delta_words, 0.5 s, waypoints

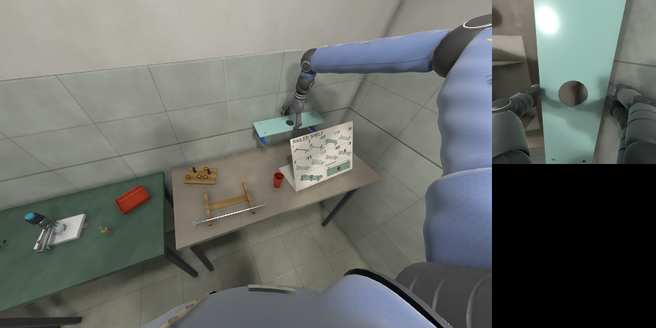R 263 563 857, -6 98 19, -32 -20 93, 107, tips 0 -67 177, 15 63 178, -15 63 178. Base. Camera 789, 0 74 68, 100 0 0

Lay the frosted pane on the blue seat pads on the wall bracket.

R right 1 down 13 close 15t500527500i500480499m500481500 B500500500
